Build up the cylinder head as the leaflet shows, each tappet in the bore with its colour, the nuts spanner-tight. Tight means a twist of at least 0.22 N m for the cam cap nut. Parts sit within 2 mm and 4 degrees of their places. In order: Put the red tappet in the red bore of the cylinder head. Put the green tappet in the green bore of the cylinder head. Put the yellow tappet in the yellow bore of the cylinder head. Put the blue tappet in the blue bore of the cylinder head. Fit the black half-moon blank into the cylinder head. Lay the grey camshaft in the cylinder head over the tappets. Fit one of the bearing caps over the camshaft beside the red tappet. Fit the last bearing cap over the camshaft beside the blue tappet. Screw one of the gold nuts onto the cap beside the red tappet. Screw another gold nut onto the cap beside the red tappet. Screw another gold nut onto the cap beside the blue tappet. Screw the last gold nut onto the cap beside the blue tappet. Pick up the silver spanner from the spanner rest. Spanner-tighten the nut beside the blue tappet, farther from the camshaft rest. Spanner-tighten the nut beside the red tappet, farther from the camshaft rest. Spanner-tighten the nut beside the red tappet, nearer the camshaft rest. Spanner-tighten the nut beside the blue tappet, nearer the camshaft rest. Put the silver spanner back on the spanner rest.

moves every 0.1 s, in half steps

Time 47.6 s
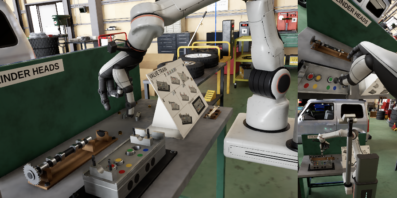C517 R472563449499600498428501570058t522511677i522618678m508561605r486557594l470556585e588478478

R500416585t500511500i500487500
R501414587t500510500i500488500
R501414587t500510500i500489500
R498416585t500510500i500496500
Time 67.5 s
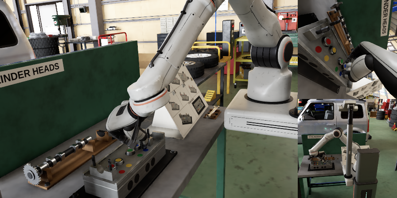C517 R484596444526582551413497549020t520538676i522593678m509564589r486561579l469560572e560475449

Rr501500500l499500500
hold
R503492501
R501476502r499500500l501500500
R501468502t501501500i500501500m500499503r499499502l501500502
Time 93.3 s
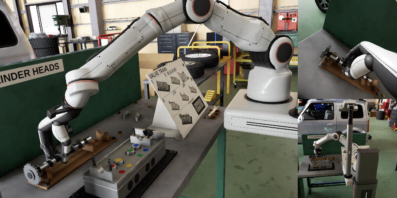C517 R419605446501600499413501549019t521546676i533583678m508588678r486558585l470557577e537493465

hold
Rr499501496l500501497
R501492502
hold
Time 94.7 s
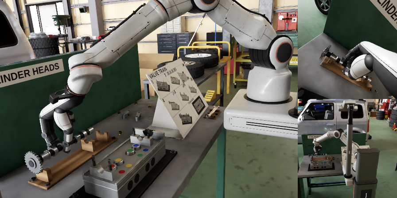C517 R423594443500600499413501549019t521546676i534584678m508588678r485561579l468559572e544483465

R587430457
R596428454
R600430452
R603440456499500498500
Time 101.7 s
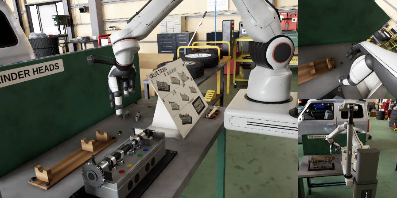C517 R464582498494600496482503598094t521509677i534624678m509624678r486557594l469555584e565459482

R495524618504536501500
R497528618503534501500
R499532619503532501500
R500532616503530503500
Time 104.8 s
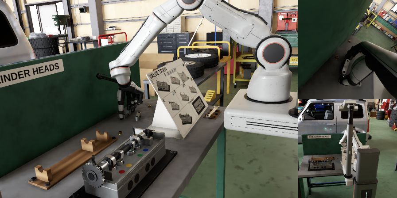C517 R465612567487599505535500594088t521512677i534621678m509622678r486557594l469555584e542482510

Ri500495500m500495500
Rt500505500i500495500m500495500
Rt500504500i500495500m500495500
Rt500504500i500495500m500495500
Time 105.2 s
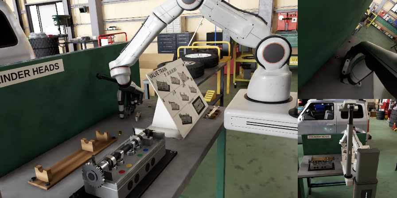C517 R465612567487599505535500594077t521518677i534616678m509616678r486557594l469555584e542482510

Rt500504500i500495500m500494500
Rt500504500i500495500m500494500
Rt500504500i500495500m500494500
Rt500499500i500495500m500500499
Rt500505500i499498500m500498499r500500499
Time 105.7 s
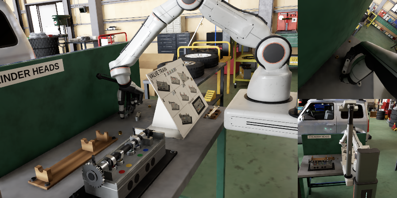C517 R465612567487599505535500593069t521520677i534610678m509610679r486557594l469555584e542482510

Rt501511499i499497499m500495498r500500496l501501497
Rt501517498i499495499m500492498l502501496
Rr500500496
Rt501516498i499492499m500491498r500500496l501501496
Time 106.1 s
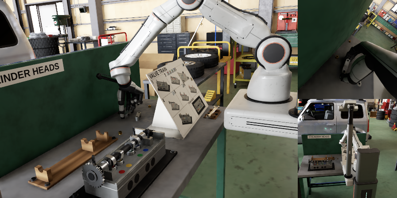C517 R465612567487599505535500593067t521522676i534610678m509610677r486557589l470556580e542482510

Rr500500496
Rr500501496l500501497
Rr500501496l500501497
hold
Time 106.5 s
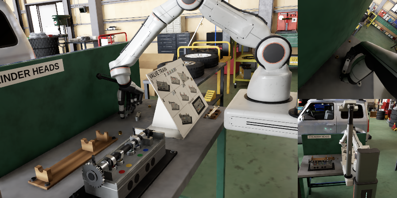C517 R465612567487599505535500593067t522522676i534610678m509610677r486558585l470557577e542482510

R501492497t500515498r500501496l500501497
R501484491500498500500
R498476471500494500500r500501497l500501497
R496472446500488500500m500492499r499502498l500501498
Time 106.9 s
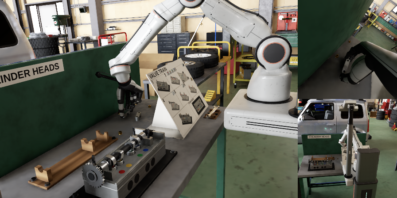C517 R464608563487599504532500595067t521522676i534610678m509610677r486559581l469559573e543480508

R494468417500482500500
R493464396500476500500
R493462388500472500500
R495462381498468501500
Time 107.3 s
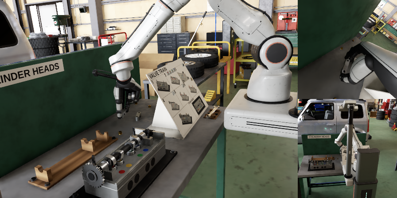C517 R462601540486599502514499599067t521522676i534610678m509610678r485560580l469559572e549472498

R497464382498468501500r500501499
R497464382498468501500
R495466383497468499500
R497466382497466499500
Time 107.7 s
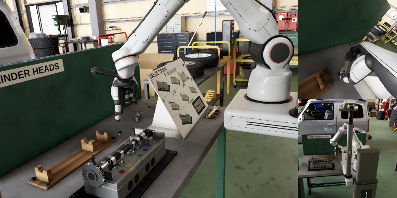C517 R461594513486599499489499599067t521522676i534610678m509610678r486561579l469559572e557465488

R499466382497464499500
R500468384497464499500
R501470381497466499500
R501470381496466501500
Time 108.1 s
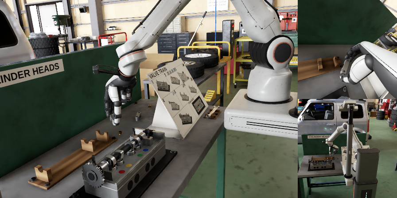C517 R461587487487599496464499593067t521522676i534610678m509610678r486561579l469559572e564460480

R501470381496464501500
R500470379497464499500
R500472379497466499500
R503476380497466499500
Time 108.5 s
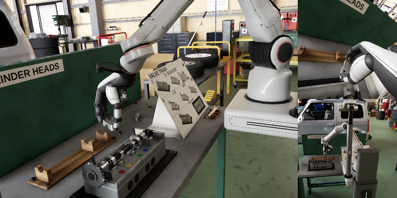C517 R461581460489599492441500580067t521522676i534610678m509610678r486561579l469559572e569458474

R502478379498466501500
R503478380496468501500
R504480378496468499500
R505484380497470499500
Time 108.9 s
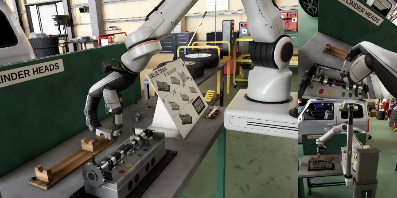C517 R462578436491599490425500566067t521522676i534610678m509610678r486561579l469559572e571458468

R506488379497472499500
R507490385498476501500
R506496407498480501500
R505500435496486501500
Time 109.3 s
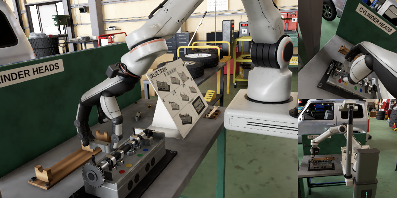C517 R463576412493599489414500551067t521522676i534610678m509610678r486561579l469559572e571462460

R505502465
R502500489
R500498500
hold
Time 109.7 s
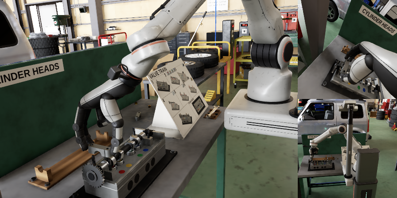C517 R463577407493599487413500549067t521522676i534610678m509610678r486561579l469559572e570462458

R501498502
hold
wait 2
R501508502505500496500
R500518500509498495500
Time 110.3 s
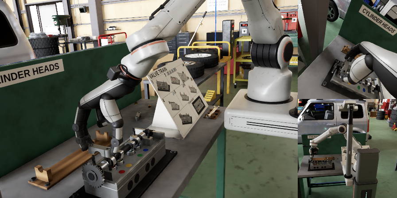C517 R463577407494599488413501549067t521522676i534610678m509610678r486561579l469559572e570463458

R502524499
R503522501
R501524504
R501524502
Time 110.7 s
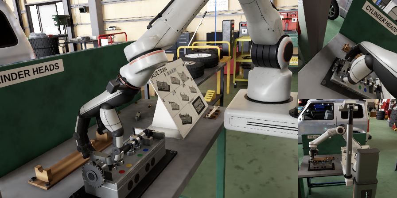C517 R464583407496599491412501548067t521522676i534610678m509610678r486561579l469559572e567466456

R501522502
R503520501
R503512501
hold
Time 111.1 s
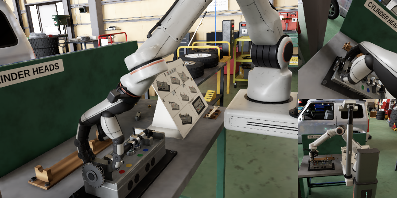C517 R463588407496599491412501548067t521522676i534610678m509610678r486561579l469559572e566467455

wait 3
Rt500508499i500496500m500496499
Rt499500500i500499500m500499500
Rt500499500i500501500m500501500
Rt500499500i500502500m500502500
Rt500498500i500503500m500503500
Rt500498500i500503500m500503500
Rt500495500i499506500m500506500r500500504l501498504
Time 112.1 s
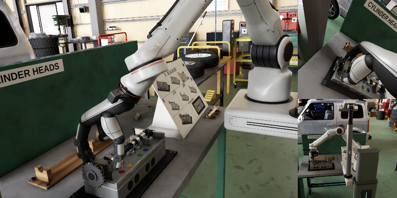C517 R463588407495599491412500548073t521519676i534613678m509613678r486561579l469559572e566467455

Rt500496500r500498505l500498504
Rr500497510l501497508
Ri500501500l500499505
Rr500500505l501499504
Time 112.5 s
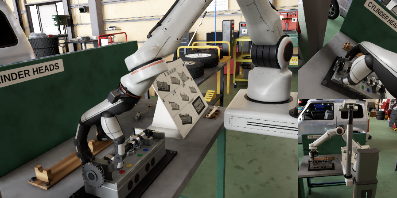C517 R463588407495599491412500548082t521515676i533618678m509618678r486558589l469556580e566467455

Rr500500503l501500502
Rt500501500r500500503l501500502
Rl501500502
Rr500499502l500500503
R501488502t501495500i500505500m500506500
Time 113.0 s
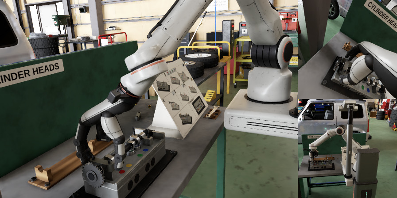C517 R463588407495599491412500548081t521515676i533618678m509618678r486558593l470556583e566467455

R501472502t500493500i500507500m500507500
R504462511502502499500
R508466529504504499500t500497500m500502500
R511470556504510499500
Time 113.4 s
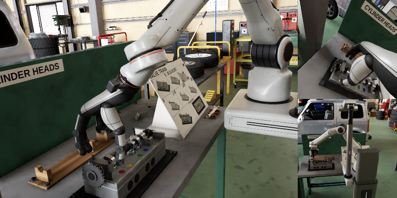C517 R464582408496600492413500549094t521509676i533624678m509624678r486557593l469556584e568464457

R513470586504516499500
R514474607505520496500
R510480619507526495500
R506488621507528495500
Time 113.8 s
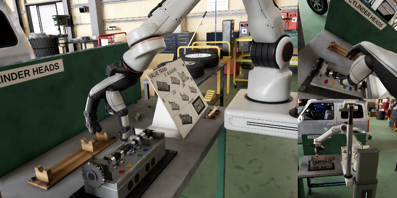C517 R466576432497600496422500562095t521509676i533624678m509624678r486557593l469556584e572459465

R503494624507530495500
R504498626507532495500
R500502623507534495500
R501508625506534494500
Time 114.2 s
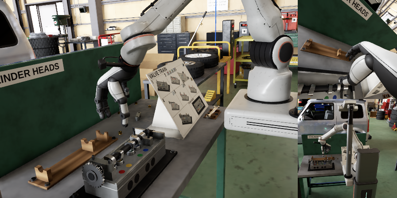C517 R467576455499600499436500577095t521509676i533624678m509624678r486557593l469556584e572457472

R501514625506534494500
R503516624505534496500
R504518626505534496500
R505520623505532496500
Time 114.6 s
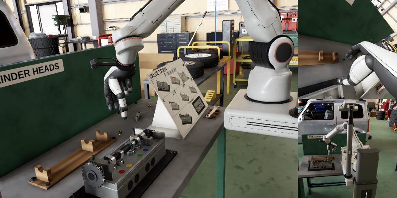C517 R467579486504600501460501592095t521509676i533624678m509624678r486557593l469556584e567458479

R506524625504532494500
R508526626502532495500
R512530625503532497500
R514530620503530497500
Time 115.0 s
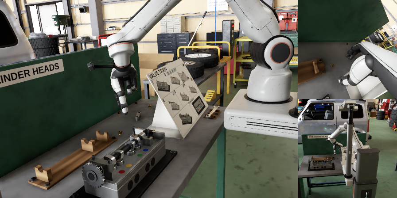C517 R469584510508600500481501598095t521509676i533624678m509624678r486557593l469556584e560462487

R517532617502528495500
R521538622502526495500
R526540618503524497500
R530542610501520497500
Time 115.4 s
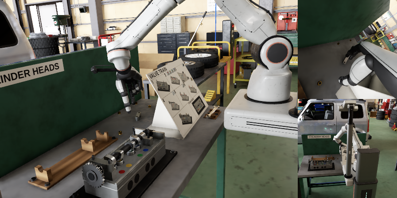C517 R473593539512599498503501600095t521509676i533624678m509624678r486557593l469556584e553468497

R534546603501518497500
R528546581501512497500
R523542553504508499500
R514528527
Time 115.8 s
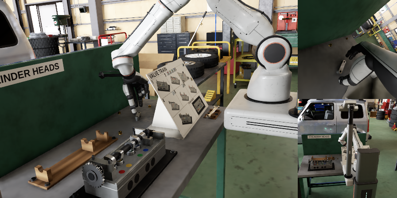C517 R479603557514599496514502599095t521509676i533624678m509624678r486557593l469556584e549473506

R505512509
hold
R501500497500500500500
R502498499
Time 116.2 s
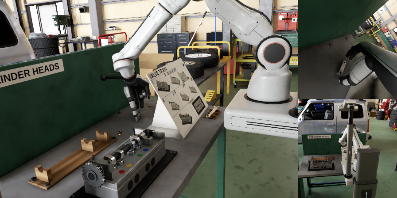C517 R480605558514599497514501599095t521509676i533624678m509624678r486557593l469556584e548474506

hold
hold
hold
R502512499
R503526497
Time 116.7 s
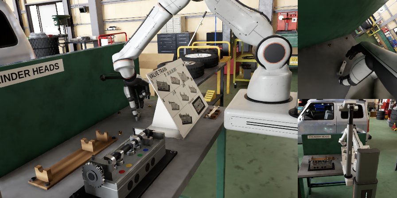C517 R480606558514599497514501599095t521509676i533624678m509624678r486557593l469556584e548475507

R504532499
R502526499
R503514501
hold
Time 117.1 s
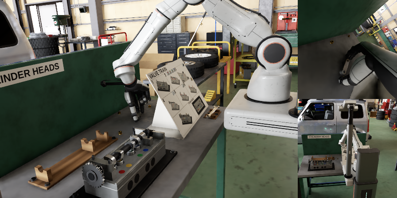C517 R480612558514599497514501599095t521509676i533624678m509624678r486557593l469556584e545477507

hold
hold
R502500499
hold
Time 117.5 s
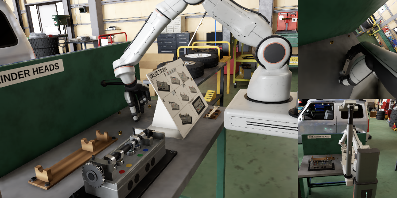C517 R480612558514599497514501599095t521509676i533624678m509624678r486557593l469556584e545477507

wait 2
Rt500506500i500494500m500495500
hold
Rt500506500m500495500
Rt500505500i500495500m500495500
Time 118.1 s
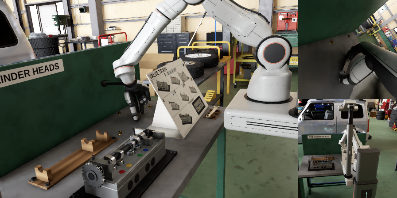C517 R480612558514599497514501599084t521514677i533619678m509619678r486557593l469556584e545477507

Rt500504500i500495500m500495500
Rt500504500i500495500m500495500
Rt500504500i500495500m500495500
Rt500504500i500495500m500495500
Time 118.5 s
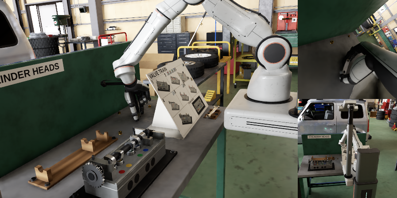C517 R480612558514599497514501599074t521519677i533613678m509614678r486557593l469556584e545477507

Rt500504500i500495500m500495500
Rt500499500i501500500m500495500
Rt500501500m500499500
Rt500507500i500498500m500498499r500500499l501500499
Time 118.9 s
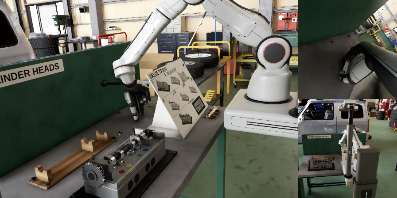C517 R480612558514599497514501599071t521519677i534611678m509609678r486557593l469556584e545477507

Rt501514499i499494500m500496499r500500496l501501496
Rt501516498i499492499m500494498
Rr500500496l501501496
Rt501515498i499489499m500493499r500500496l501501497
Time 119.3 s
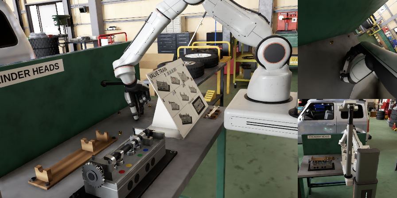C517 R480612558514599497514501599066t521523676i534612678m509607677r486557590l470557581e545477507

Ri498488499r500501496l501501497
Rr500501496l500501497
Rm500496499r500501496l500500497
R501492497500498500500r500501496l500500497
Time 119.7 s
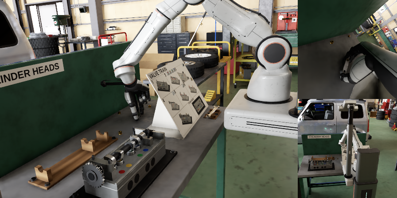C517 R480612558514599498514501599064t521523676i534611678m508606678r486558585l470558577e545477507

R498482494500496500500r500501496l500501497
R491470480500488500500
R481460458499478498500r499502498l500501498
R475452435499470498500
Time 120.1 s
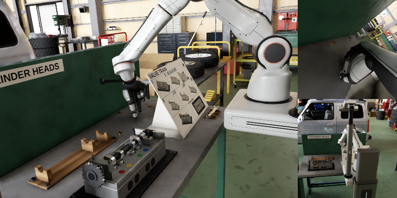C517 R477606553514599499505501600065t521523676i534611678m508606677r486559581l469559573e548474504

R472444414501464497500
R476442402501460497500r500502499
R482442394499460498500
R490448393497462499500
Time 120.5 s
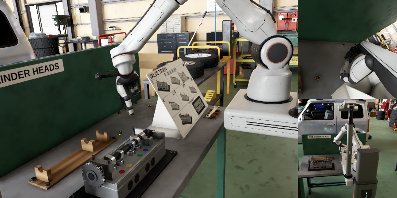C517 R472596535516599504479499598064t521523676i534611678m508606677r486561580l469559573e555465494

R495452394498464501500
R502454389498464501500
R509458391497468499500
R514460389497468499500
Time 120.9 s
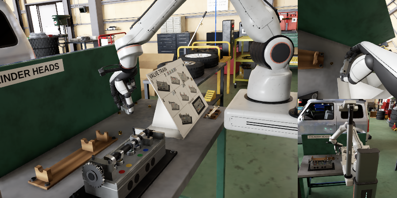C517 R471584508514599509450499587064t521523676i534611678m508606677r486561580l469559573e566459485

R519464390496470501500
R525468390496470501500
R531470389496470499500
R536474390496472499500
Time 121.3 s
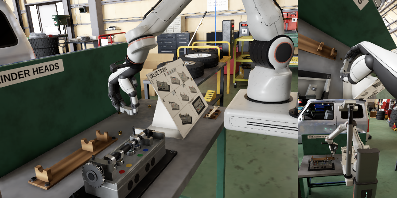C517 R475578487511599511434499575064t521523676i534611678m508606677r486561580l469559572e576454480

R540480389496474499500
R545488393496474499500
R547494403496476499500
R541502422496482499500
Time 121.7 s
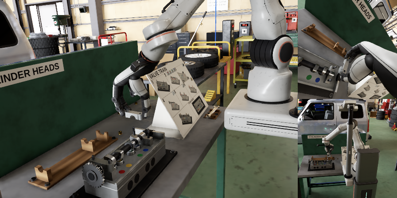C517 R485574460508599513419499558064t521523676i534611678m508606677r486561580l469559572e585451476

R531512445496488499500
R519514470496492499500
hold
hold
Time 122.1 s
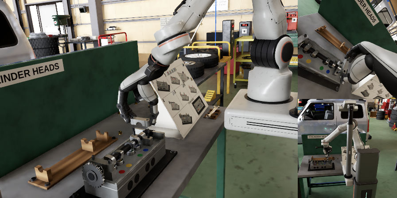C517 R489577452507599512415499552064t521523676i534611678m508606677r486561580l469559572e586451475

hold
hold
hold
hold
hold
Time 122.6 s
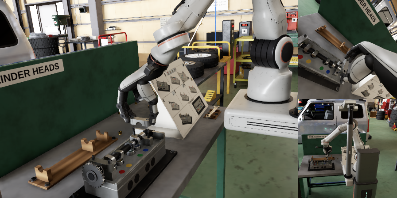C517 R489577452507599511415500552064t521523676i534611678m508606677r486561580l469559572e586451475

R501510502496502501500
R501522504492502503500
R502526506
R503524503
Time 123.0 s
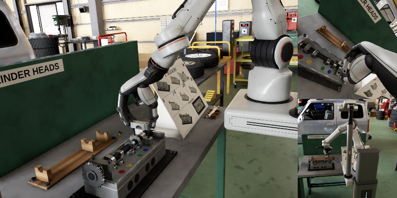C517 R489581452506600508415501553064t521523676i534611678m508606677r486561580l469559572e585451475

R503524501
R502524499
R500522500t502515498i498488498
R503520501
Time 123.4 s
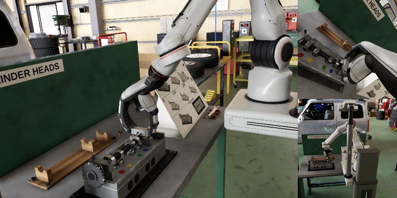C517 R489586452506599508415501553064t521523676i534611678m508606677r486561580l469559572e582452473

R503512501
Rm501497500
hold
hold
hold
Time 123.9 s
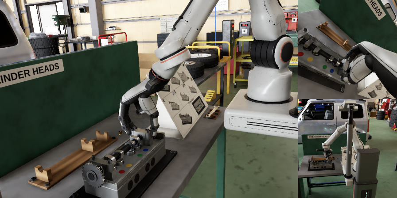C517 R489588452506600508415501553065t521523676i534611678m508606678r486561580l469559572e581453472

hold
hold
R501500502
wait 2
R501500502t501511499i498491499m501498500
Rt500504500i499497500m500499500
Rt500499500i500501500m500501500
Rt500499500i500502500m500502500
Rt500499500i500502500m500503500
Rt500498500i500502500m500503500
Rt500495500i500505500m500508500r500499502l500499502
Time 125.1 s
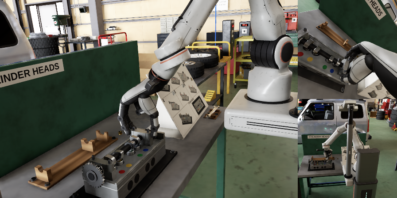C517 R489588452506600508415501553070t521520677i534614678m508608678r486561580l469559572e581453472

Rt501494500i500506500m500510500r500500505l500500504
Rt501496500i499503500r500498505l500499505
Rm501503500r500497509l501497508
hold
